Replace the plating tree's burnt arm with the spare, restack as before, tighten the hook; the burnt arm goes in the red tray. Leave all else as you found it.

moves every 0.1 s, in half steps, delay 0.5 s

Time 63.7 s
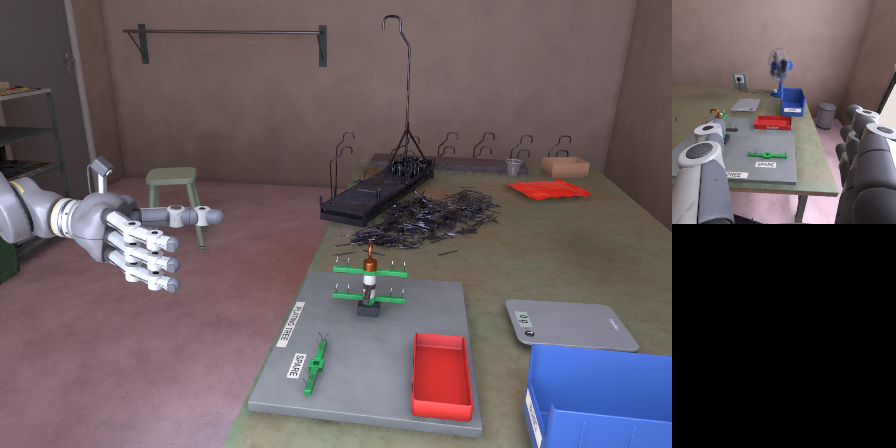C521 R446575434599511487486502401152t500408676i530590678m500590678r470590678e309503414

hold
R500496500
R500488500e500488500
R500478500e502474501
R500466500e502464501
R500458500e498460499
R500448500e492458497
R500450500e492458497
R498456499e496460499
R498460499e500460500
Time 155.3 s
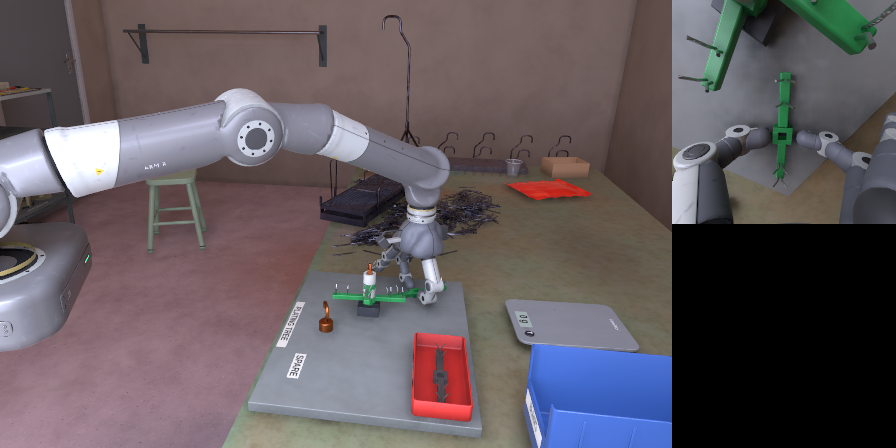C521 R546638508500600500464500593026t500474658i530624657m500523660r470624657e465538460

Rt500501498i500497502m500496498r500498502
Rt500503498i500493506m500493497r500493506
Rt500504498i500493506m500493497r500493506
Rt500505498i500492506m500493497r500492506
Ri500492506r500492506
Ri500492506r500492506
Ri500492505r500492505
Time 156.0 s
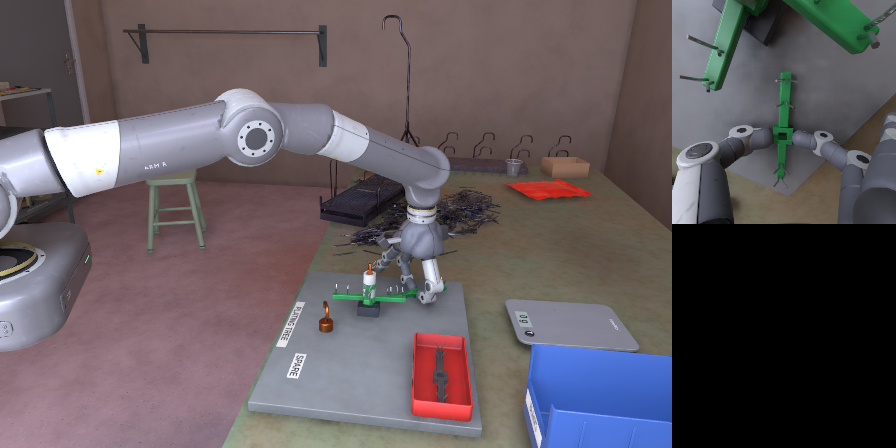C521 R546638508500600500464500593021t500475657i530623659m500519660r470623658e465538460

Ri500492505r500492505
R500500497i500492505m500493497r500492505
R500490497i500492505r500492505
R501480498
R501468498i500492505
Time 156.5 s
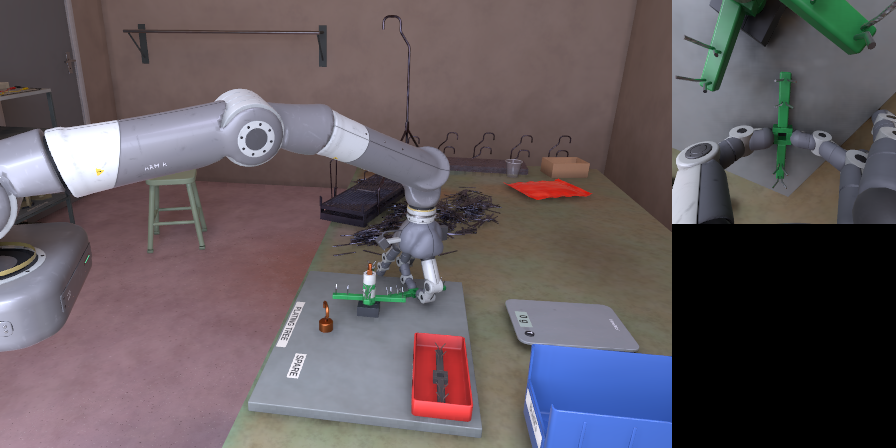C521 R545638508500600501464499593019t500476657i530615665m500518659r470611668e465538460

R500458500i500492505
R500442500i500492505
R500430500i500492504
R500424500i500493504
R497428498
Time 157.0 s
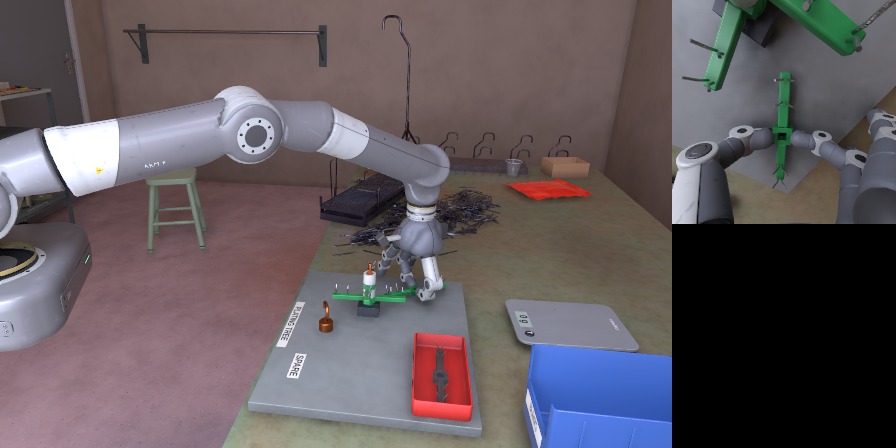C521 R545635508500600500465500594019t500476657i530608669m500518659r470600675e464536459

R488440493499506502500
R476450486499514502500
R457458477500524500500
R439462467500532500500
R429474461500538500500
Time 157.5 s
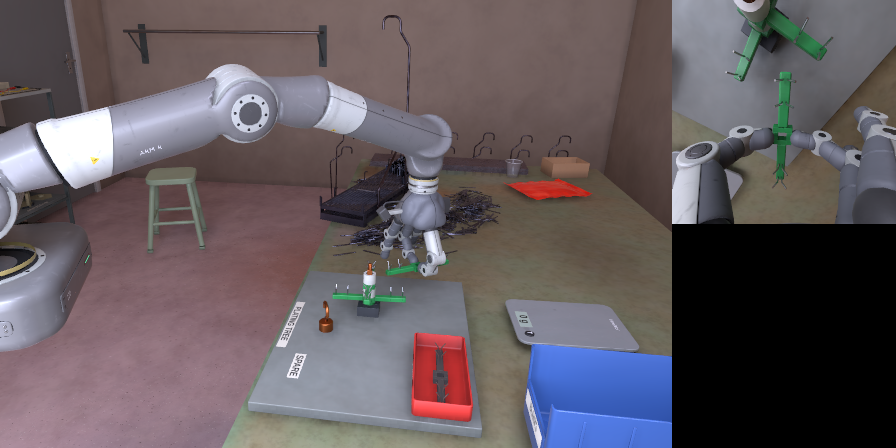C521 R545616508500600501464500593019t500476657i530597676m500518659r470599675e462525458

R427486460499540502500
R434496464499534502500
R447500471499528502500
R462504480499520502500
R476506486499512502500
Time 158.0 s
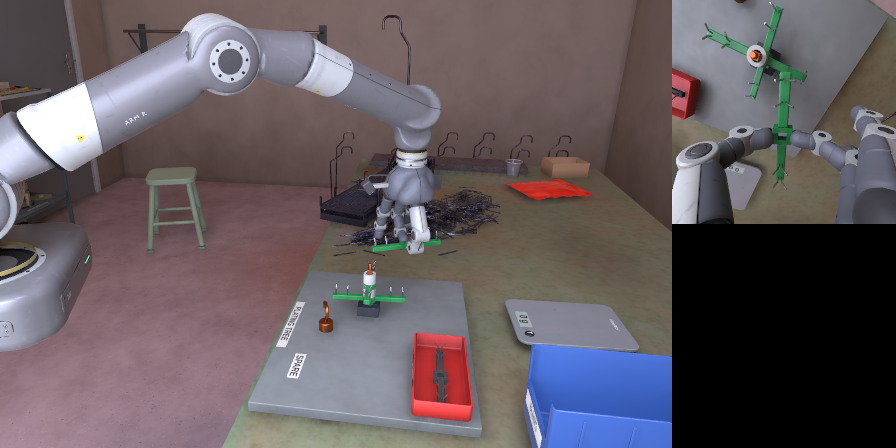C521 R535606502501600500484500599019t500476657i530596676m500518659r470599675e453502452

R486506492500506503500
R494504498
hold
hold
hold
